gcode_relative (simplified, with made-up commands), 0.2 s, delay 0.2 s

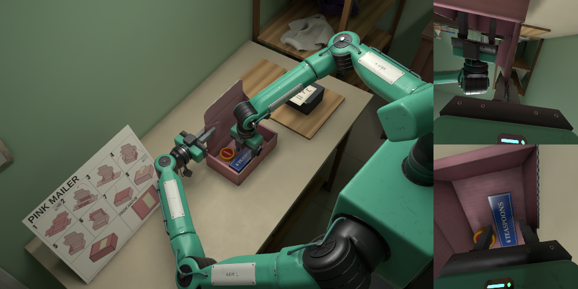R 590 -55 38, 1 1 -100, -100 -6 -1, 59. L 679 28 179, 2 -100 0, 100 2 0, 7. Base. Camera 11 596 1253, 45 -40 -80, -72 -69 -6

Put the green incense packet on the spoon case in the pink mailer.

T1 G91 G1 X-8.9 Y-20.0 Z34.2 A-0.4 B0.0 C0.5 S59.2
T2 G91 G1 X0.0 Y0.0 Z0.0 A0.0 B0.0 C0.0 S0.3
